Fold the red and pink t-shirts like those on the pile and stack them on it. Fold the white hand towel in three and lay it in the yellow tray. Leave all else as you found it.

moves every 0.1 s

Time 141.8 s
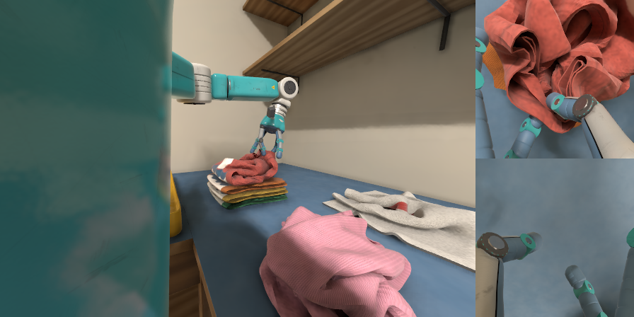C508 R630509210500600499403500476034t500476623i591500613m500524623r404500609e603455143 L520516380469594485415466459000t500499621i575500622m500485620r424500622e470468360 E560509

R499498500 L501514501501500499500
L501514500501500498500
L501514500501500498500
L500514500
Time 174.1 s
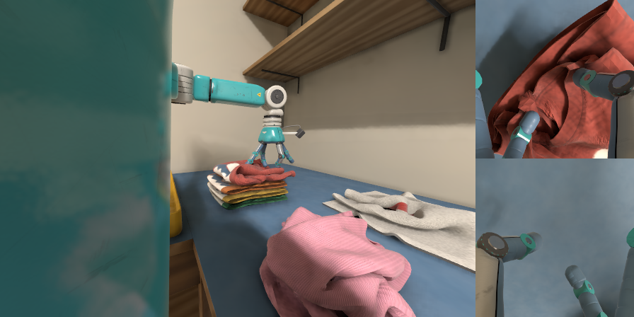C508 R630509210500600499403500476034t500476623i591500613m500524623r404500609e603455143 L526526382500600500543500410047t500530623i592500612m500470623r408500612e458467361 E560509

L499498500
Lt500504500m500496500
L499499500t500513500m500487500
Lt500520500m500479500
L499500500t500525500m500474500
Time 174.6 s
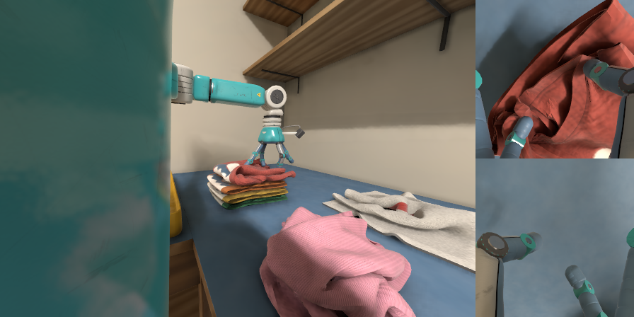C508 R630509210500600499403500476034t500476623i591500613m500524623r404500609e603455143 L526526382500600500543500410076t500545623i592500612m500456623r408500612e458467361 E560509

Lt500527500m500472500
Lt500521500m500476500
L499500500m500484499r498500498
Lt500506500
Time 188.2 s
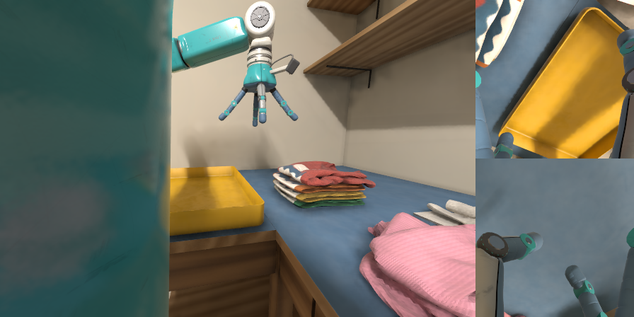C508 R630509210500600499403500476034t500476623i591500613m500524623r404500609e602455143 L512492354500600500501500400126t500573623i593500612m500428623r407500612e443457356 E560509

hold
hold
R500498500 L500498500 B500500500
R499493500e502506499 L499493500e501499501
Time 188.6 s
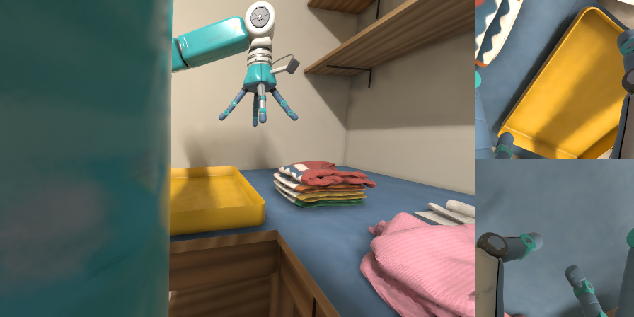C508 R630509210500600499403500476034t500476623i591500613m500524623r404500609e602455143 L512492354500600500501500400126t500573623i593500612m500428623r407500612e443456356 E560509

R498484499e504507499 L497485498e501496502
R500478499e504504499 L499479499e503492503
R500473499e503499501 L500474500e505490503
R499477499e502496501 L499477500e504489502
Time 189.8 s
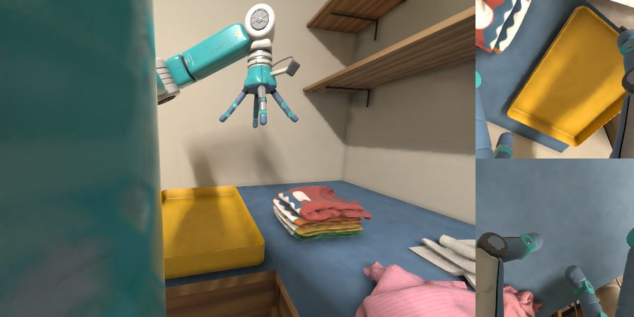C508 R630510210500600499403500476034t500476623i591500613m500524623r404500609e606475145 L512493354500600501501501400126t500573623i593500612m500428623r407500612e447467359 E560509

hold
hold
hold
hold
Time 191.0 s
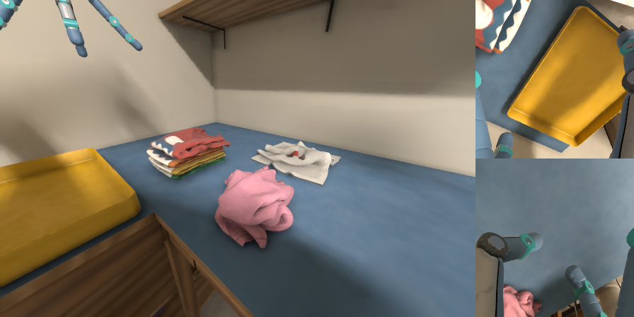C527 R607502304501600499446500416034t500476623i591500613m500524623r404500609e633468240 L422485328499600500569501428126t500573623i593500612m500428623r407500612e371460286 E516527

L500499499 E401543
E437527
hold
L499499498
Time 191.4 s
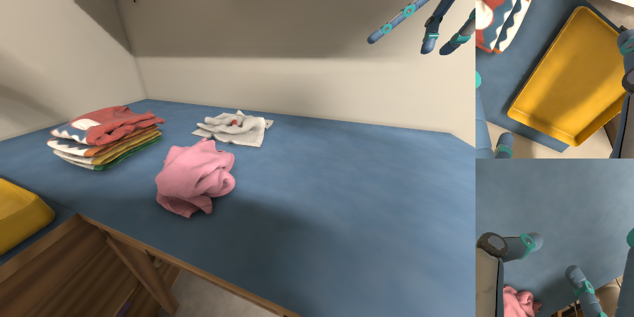C534 R581499331501600500471500404034t500476623i591500613m500524623r404500609e624465276 L397482303499600500587501450126t500573623i593500612m500428623r407500612e360457249 E500534

hold
hold
hold
hold
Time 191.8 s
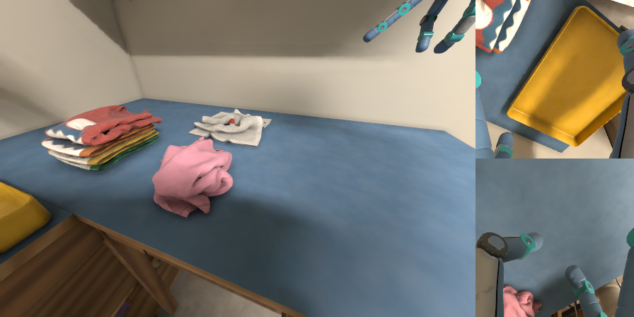C534 R580499331501600500472500404034t500476623i591500613m500524623r404500609e624465277 L396482302499600500587501451126t500573623i593500612m500428623r407500612e359457248 E500534

R489500499500508500500t500499500m500501500e496494502
R479502499500517500500e493487505
R475503499500520500500e491488507
R476503499500520500500e490494508
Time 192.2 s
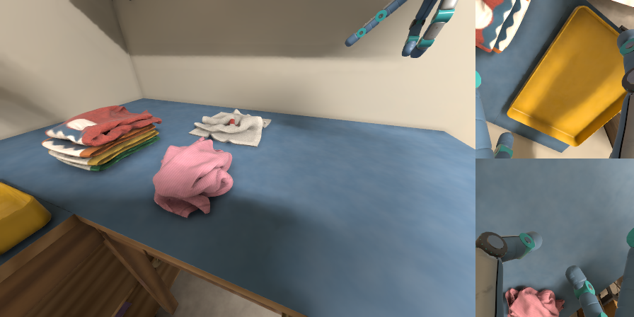C534 R572501331501600500451500413035t500475623i591500613m500524623r404500609e621462279 L396483302499600500587501451126t500573623i593500612m500428623r407500612e359458247 E500534

R476504499500520500500
R476504499500521500500
R476503499501521501500 L500498500
R477503499501520501500
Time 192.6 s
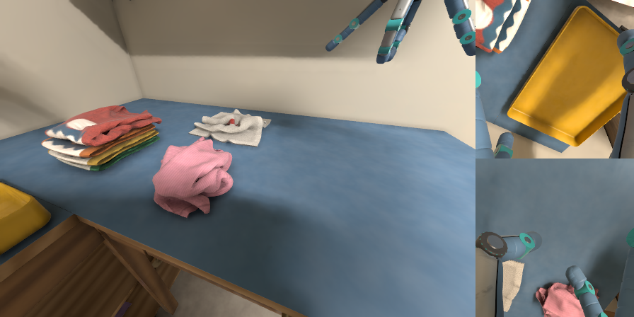C534 R562503331500600500427500432036t500475623i591500613m500524623r404500609e616462284 L397482302499600500587501451126t500573623i593500612m500428623r407500612e359457248 E500534

R477503499500520500500
R477503500500520500500
R477503500500520500500
R478503500500520500500
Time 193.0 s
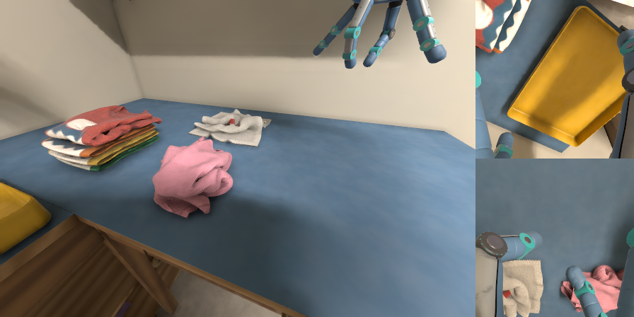C534 R552505331501600500410500456036t500475623i591500613m500524623r404500609e610463288 L397482302499600500587501451126t500573623i593500612m500428623r407500612e359457248 E500534

R478503499500520500500
R478503500500521501500
R478503500500521501500
R478503501500520500500e484499508
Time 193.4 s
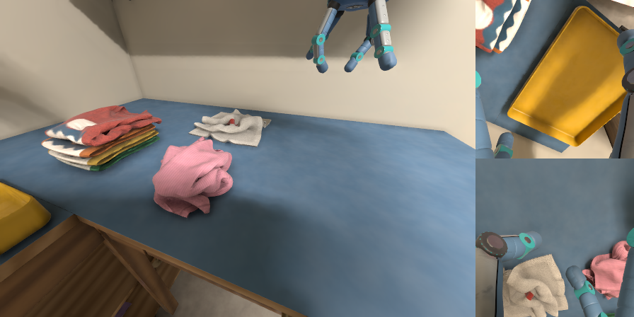C534 R542507331500600499401500486036t500475623i591500613m500524623r404500609e603464291 L397482302499600500587501451126t500573623i593500612m500428623r407500612e359457248 E500534

R478503501500520500500e484498507
R479503501501520500500
R479503501500519500500
R479503501500518500500
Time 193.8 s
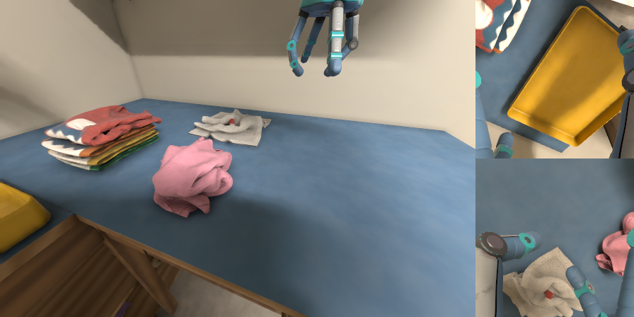C534 R533509332500600499401500515036t500475623i591500613m500524623r404500609e595464295 L397482302499600500587501451126t500573623i593500612m500428623r407500612e359457248 E500534

R478503501500518500500
R478503502500518500500
R478503502500518501500
R477502502501518501500
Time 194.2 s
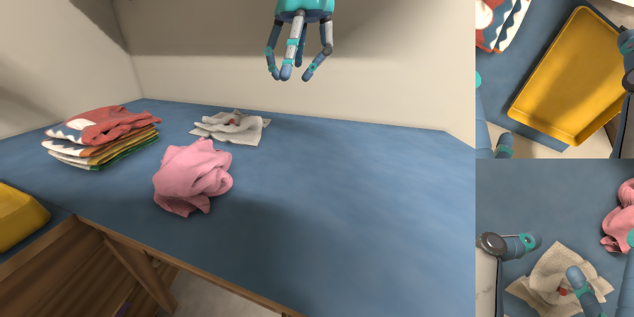C534 R524510333500600499409500541036t500475623i591500613m500524623r404500609e587465297 L397482302499600500587501451126t500573623i593500612m500428623r407500612e359457248 E500534

R477502502501518500500
R478503502500518500500
R478503503500518500500
R479502503500518500500
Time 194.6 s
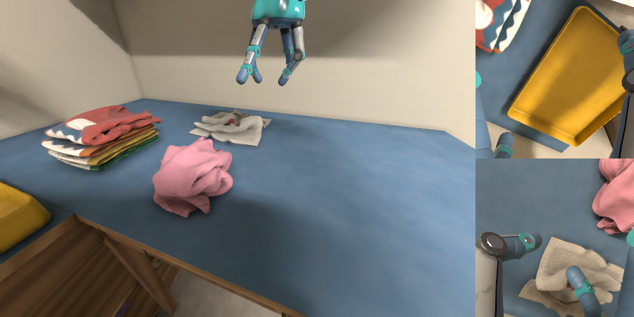C534 R515512335500600500421500561036t500475623i591500613m500524623r404500609e578465299 L397482302499600500587501451126t500573623i593500612m500428623r407500612e359457248 E500534

R479502502500517500500
R479503502500517500500
R480503502500518500500
R481503502500518500500
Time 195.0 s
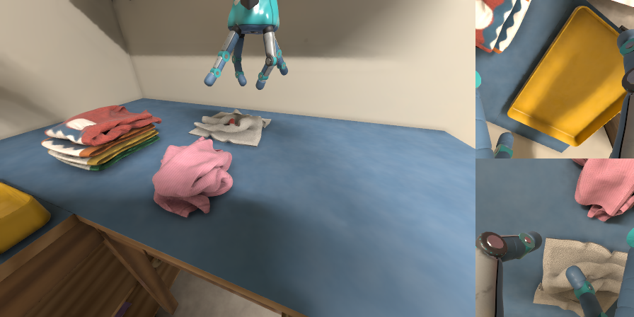C534 R505514336500600499442501582036t500475623i591500613m500524623r404500609e568466299 L397482302499600500587501451126t500573623i593500612m500428623r407500612e359457248 E500534

R482503502501518500500
R483504502501518500500
R484504501500518501500e483498499
R485504501500517501500e485500498
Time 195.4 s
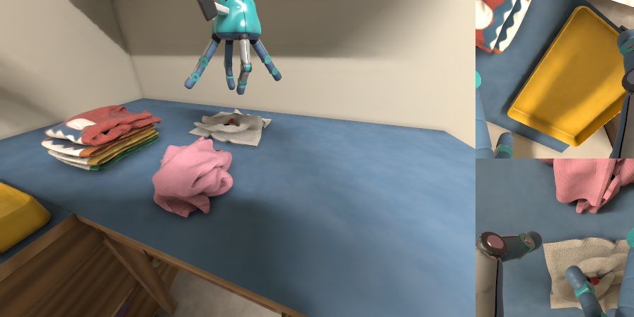C534 R498516337500600500466500594036t500475623i591500613m500524623r404500609e560466298 L397482302499600500587501451126t500573623i593500612m500428623r407500612e359457248 E500534

R487504501500517500500e484503498
R488505500500518500500e486504498
R489505499500517500500e488502498
R490506499500515500500
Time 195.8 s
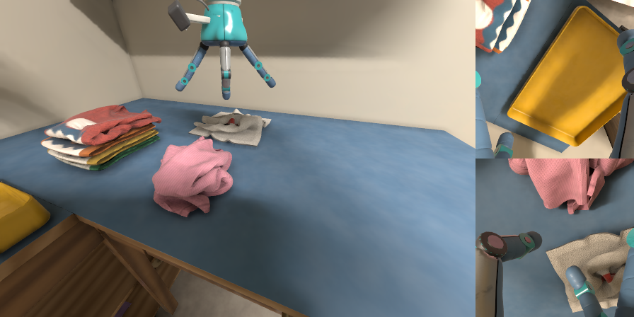C534 R493519337500600500491501600036t500475623i591500613m500524623r404500609e554467297 L397482302499600500587501451126t500573623i593500612m500428623r407500612e359457248 E500534

R490507499500514500500
R491508500500515500500
R491508500500515500500
R492509500501514500500
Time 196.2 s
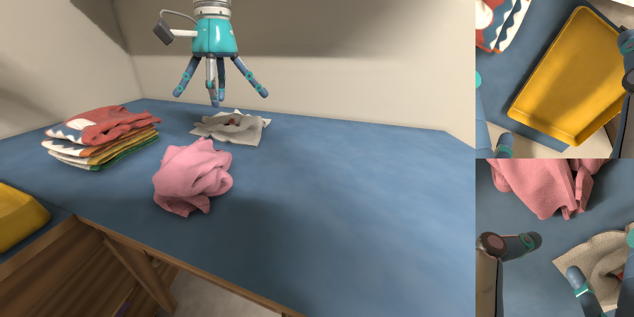C534 R489523337500600499513501599036t500475623i591500613m500524623r404500609e549469296 L397482302499600500587501451126t500573623i593500612m500428623r407500612e359457248 E500534

R493509499501514500500
R493510499500515500500
R493510499500515500500
R494511499500515500500
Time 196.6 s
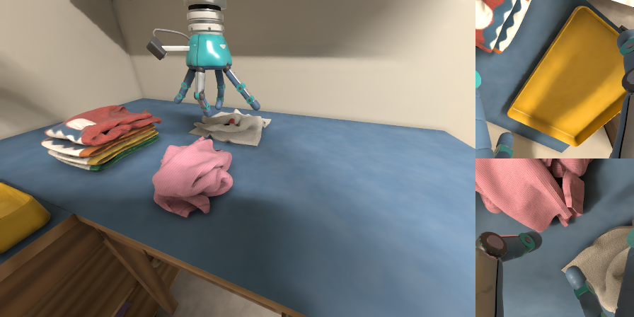C534 R486528337500600500534500594036t500475623i591500613m500524623r404500609e545472295 L397482302499600500587501451126t500573623i593500612m500428623r407500612e359457248 E500534

R496511499500515500500
R497511499500513500500
R498506499500508500500
hold
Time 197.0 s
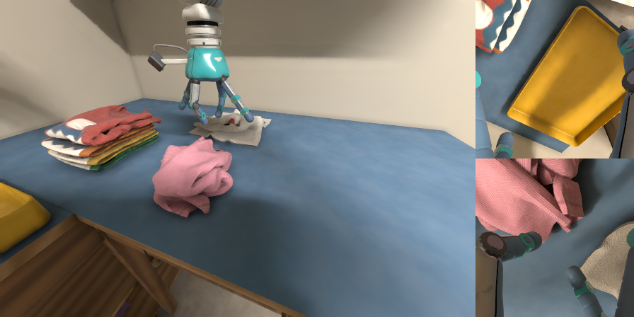C534 R485532337500600499549500587036t500475623i591500613m500524623r404500609e542475294 L397482302499600500587501451126t500573623i593500612m500428623r407500612e359457248 E500534

hold
R499498498502492501500t500504500i505500496m500496500
R499499498503484502500t500505500m500495500
R500499498503480502500m500495500
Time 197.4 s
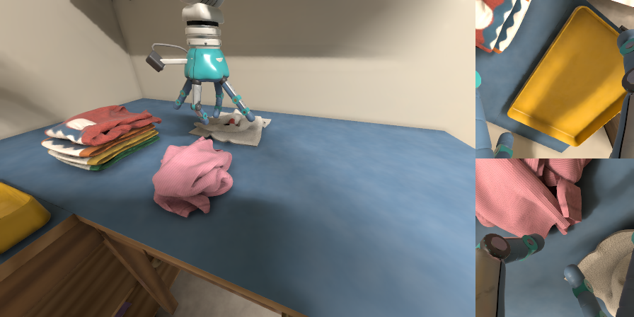C534 R484532337498600502535499594029t500479623i595500610m500521623r404500609e544475294 L397482302499600500587501451126t500573623i593500612m500428623r407500612e359457248 E500534

R500499498502480501500t500501500m500498500
R499500498502481501500t500507497i500500499m500489495r501500501
R498500498502481502500t500502500i501500499m500498500r500500499
R499500498503480502500t500506498i499500500m500490496r501500501
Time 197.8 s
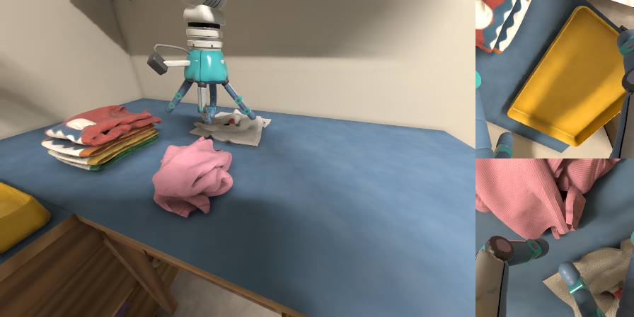C534 R484532336495600504507496600019t500483622i594500610m500515622r405500610e547476295 L397482302499600500587501451126t500573623i593500612m500428623r407500612e359457248 E500534

R499500498503480502500t500511495i498500501m500484492r503500503
R499500498502481502500t500501499i502500498m500498499r499500499
R499500498502481501500t500495503i502500498m500508504r498500498
R499501498503481501500t500492504i505500495
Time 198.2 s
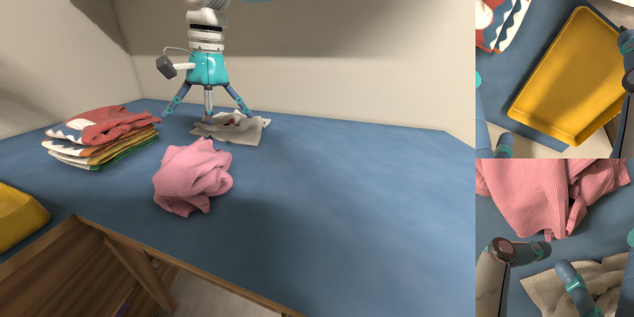C534 R483533336492599506478492597014t500485622i592500612m500512621r405500610e550477296 L397482302499600500587501451126t500573623i593500612m500428623r407500612e359457248 E500534

R499501498503481502500
R499501498502481502500
R499501499502481501500
R498501498503481501500
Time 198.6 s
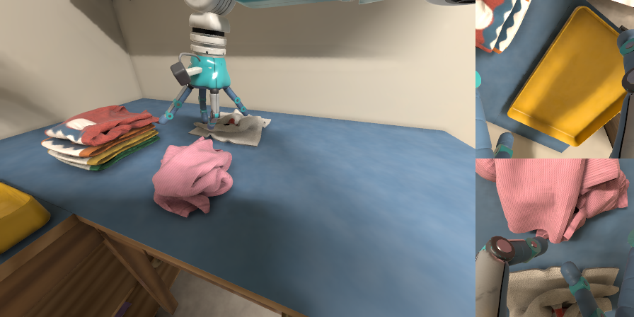C534 R483534336488599506454489588022t500482623i592500612m500517623r404500609e552478296 L397482302499600500587501451126t500573623i593500612m500428623r407500612e359457248 E500534

R498501498503481502500
R499502499502480502500
R499502499502481502500e503500501
R498502498503484501500
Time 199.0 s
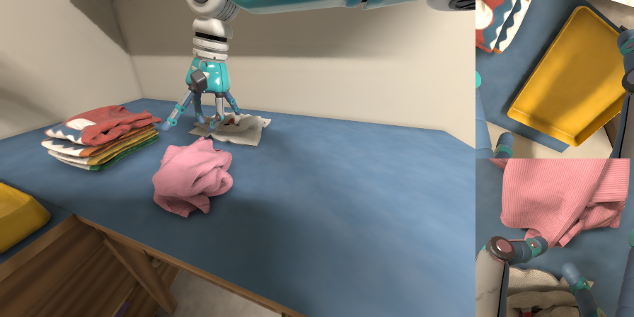C534 R482536335483598506430484569022t500482623i592500612m500518623r404500609e554479297 L397482302499600500587501451126t500573623i593500612m500428623r407500612e359457248 E500534

R499503498503487500500
R499505499502489500500
R499505499502489501500
R498506499503489501500
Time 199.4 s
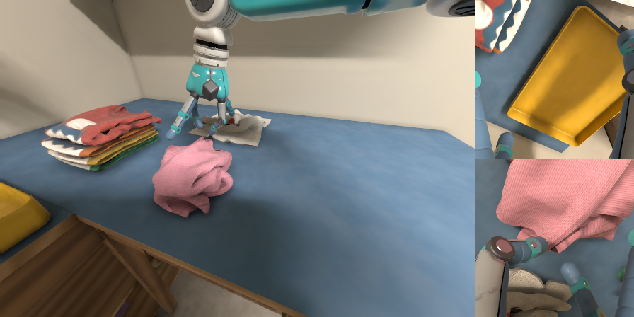C534 R481538335481598506419481555022t500482623i592500612m500518623r404500609e554480296 L397482302499600500587501451126t500573623i593500612m500428623r407500612e359457248 E500534

R499507499503489500500
R498507499503488500500
R498506499502489500500
R499504499501494500500
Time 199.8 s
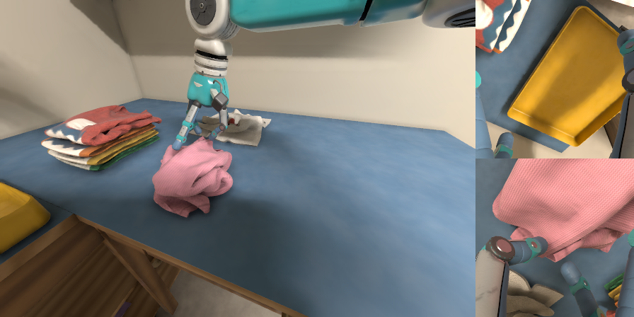C534 R481541335480598506411479541022t500482623i592500612m500518623r404500609e554482296 L397482302499600500587501451126t500573623i593500612m500428623r407500612e359457248 E500534

R500501499501498500500
hold
hold
R500501499
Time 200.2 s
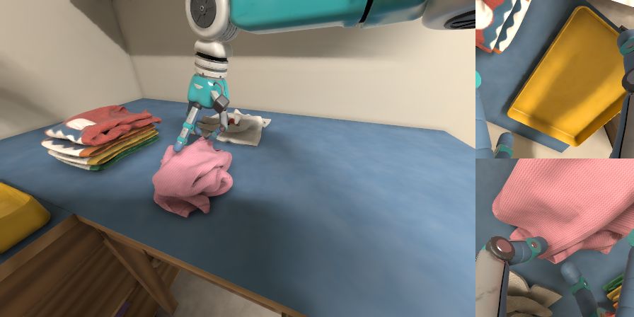C534 R481542335480598507411479540022t500482623i592500612m500518623r404500609e554483296 L397482302499600500587501451126t500573623i593500612m500428623r407500612e359457248 E500534

R500503499
R500506498
R500508498
R500510498
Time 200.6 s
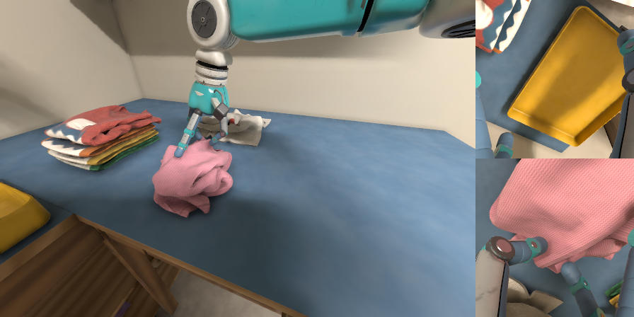C534 R481545334480598507411479540022t500482623i592500612m500518623r404500609e554485296 L397482302499600500587501451126t500573623i593500612m500428623r407500612e359457248 E500534

R501509498
R501507498
R501505499
hold
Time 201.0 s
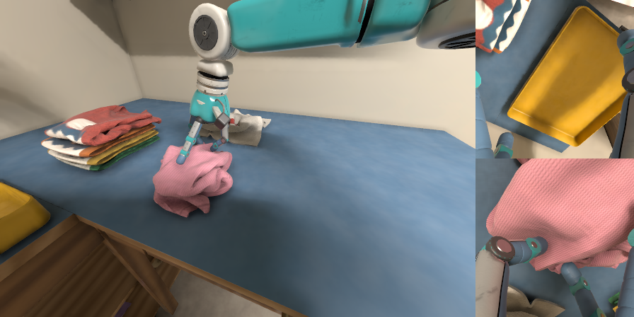C534 R481548334480598507411479540022t500482623i592500612m500518623r404500609e554487295 L397482302499600500587501451126t500573623i593500612m500428623r407500612e359457248 E500534

hold
hold
hold
Rt500505500m500495500
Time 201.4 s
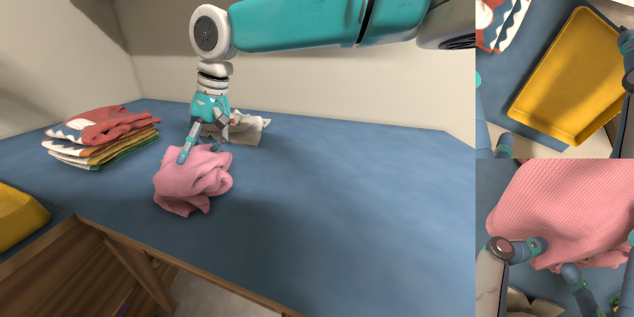C534 R481549334480598507411479540022t500482623i592500612m500518623r404500609e554487295 L397482302499600500587501451126t500573623i593500612m500428623r407500612e359457248 E500534

hold
Rt500505500m500495500
Rt500505500m500494500
R500499499t500505500m500494500
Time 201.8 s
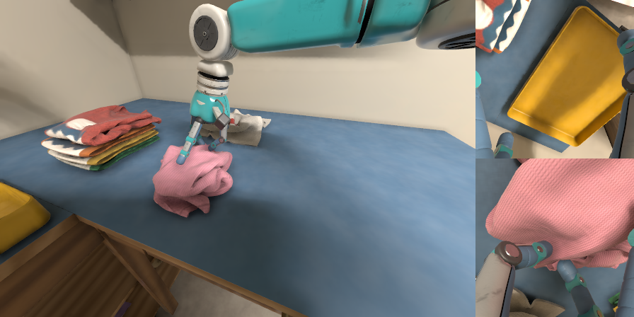C534 R481549334480598507411479540009t500489623i592500612m500512624r404500609e554487295 L397482302499600500587501451126t500573623i593500612m500428623r407500612e359457248 E500534

Rt500505500m500494500
Rt500505500m500494499
Rt500505500m500494499
Rt500505500m500493502
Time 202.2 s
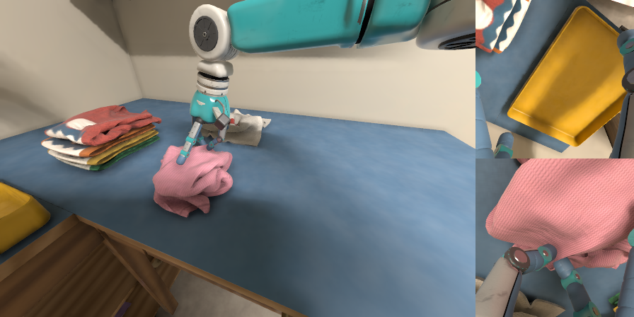C534 R481549334480598507411479540001t500493624i592500612m500508625r404500609e554487295 L397482302499600500587501451126t500573623i593500612m500428623r407500612e359457248 E500534

Rt500506499m500492501
Rt500507499m500490499
Rt500508496m500484493
Rt500519487i502500499m500467480r504500503
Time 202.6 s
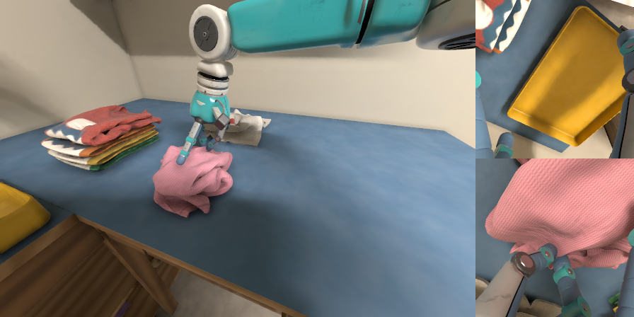C534 R481549334480598507411479540000t500493626i592500612m500506628r404500609e554487295 L397482302499600500587501451126t500573623i593500612m500428623r407500612e359457248 E500534

Rt500529477i499500501m500454463r505500504
Rt500532474i496500503m500452457r505500504
Ri494500504m500453458r505500504
Ri494500504m500454458r505500504
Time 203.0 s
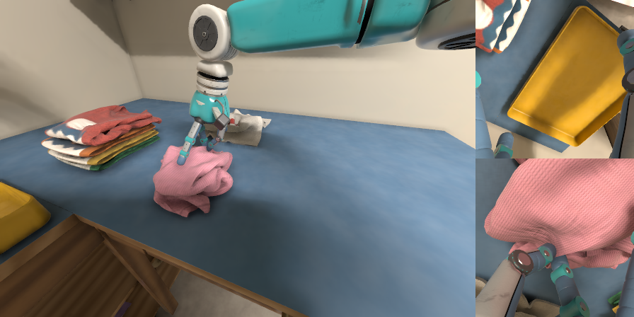C534 R481549334480598507411479540000t500493625i588500615m500504627r410500613e554487295 L397482302499600500587501451126t500573623i593500612m500428623r407500612e359457248 E500534

Ri494500504r506500504
Ri494500504r506500504
Ri494500503r506500504
Ri495500503r506500503
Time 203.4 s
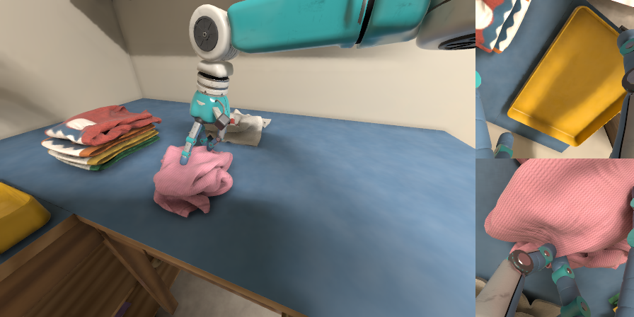C534 R481549334480598507411479540000t500493625i583500619m500504627r416500617e554487295 L397482302499600500587501451126t500573623i593500612m500428623r407500612e359457248 E500534

Ri496500502r506500503
Ri495500502r505500503
Ri496500502r505500502
Ri497500502r504500502
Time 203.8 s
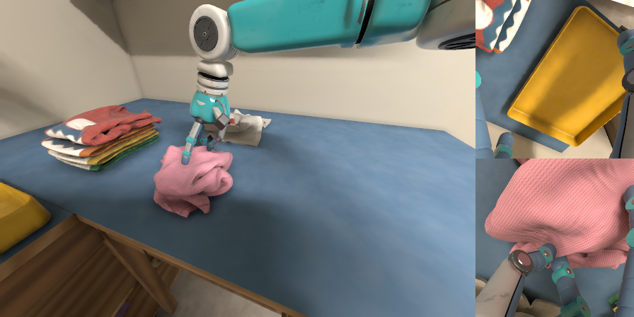C534 R481549334480598507411479540000t500493625i577500621m500504627r423500621e554487295 L397482302499600500587501451126t500573623i593500612m500428623r407500612e359457248 E500534

Ri498500501
hold
Ri499500500
Ri499500500
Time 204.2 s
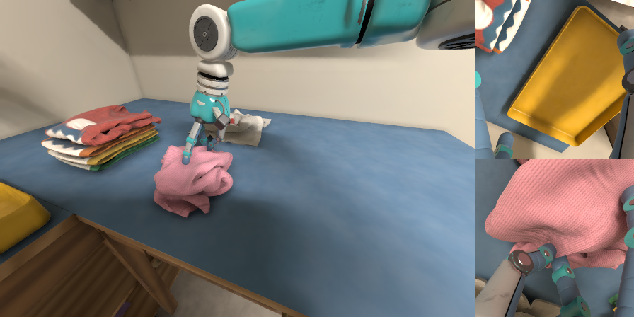C534 R481549334480598507411479540000t500493625i576500622m500504627r425500622e554487295 L397482302499600500587501451126t500573623i593500612m500428623r407500612e359457248 E500534

hold
hold
hold
hold
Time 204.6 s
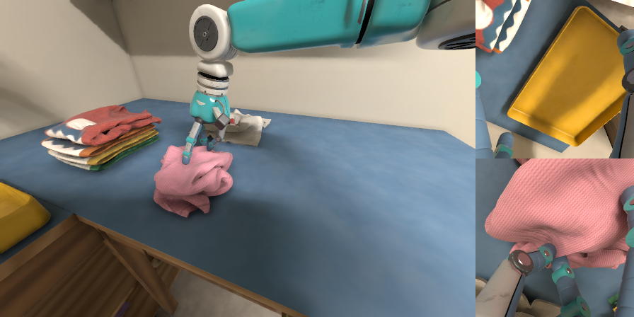C534 R481549334480598507411479540000t500493625i576500622m500504627r425500622e554487295 L397482302499600500587501451126t500573623i593500612m500428623r407500612e359457248 E500534

hold
hold
hold
hold
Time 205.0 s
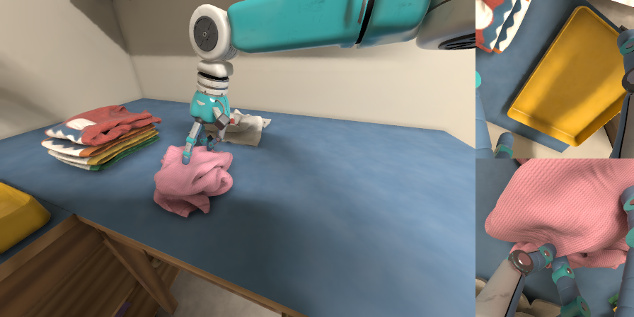C534 R481549334480598507411479540000t500493625i576500622m500504627r425500622e554487295 L397482302499600500587501451126t500573623i593500612m500428623r407500612e359457248 E500534

hold
hold
hold
hold
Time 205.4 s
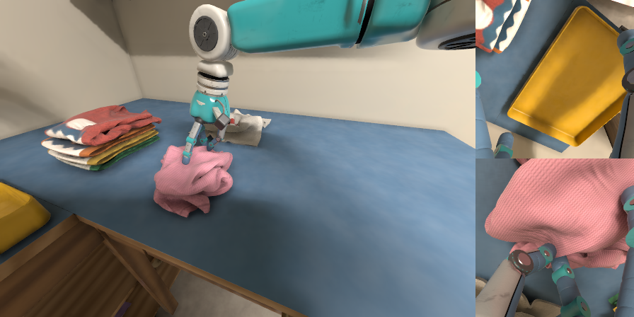C534 R481549334480598507411479540000t500493625i576500622m500504627r425500622e554487295 L397482302499600500587501451126t500573623i593500612m500428623r407500612e359457248 E500534

hold
hold
hold
hold
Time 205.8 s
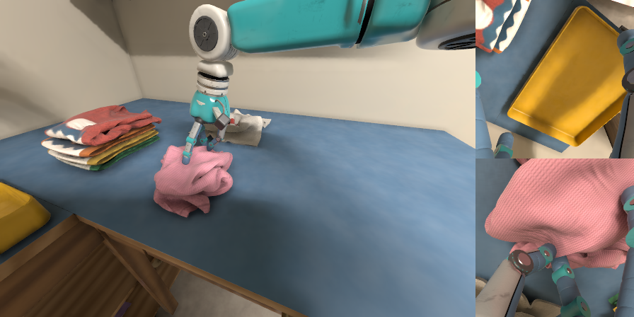C534 R481549334480598507411479540000t500493625i576500622m500504627r425500622e554487295 L397482302499600500587501451126t500573623i593500612m500428623r407500612e359457248 E500534

hold
hold
hold
R502493498500500499500
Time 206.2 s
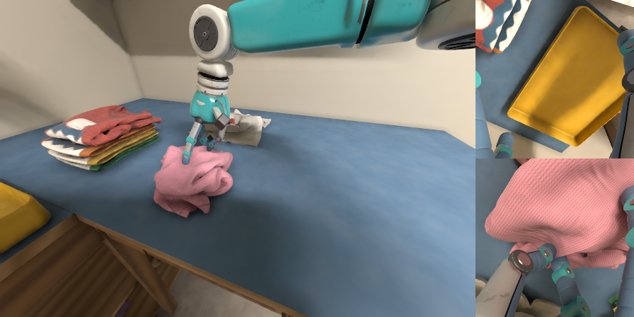C534 R481549334480598507411479540000t500493625i576500622m500504627r425500622e554487295 L397482302499600500587501451126t500573623i593500612m500428623r407500612e359457248 E500534

R503488498499500498500
R504486497499500498500
R504487497499500498500
R504486497500500498500
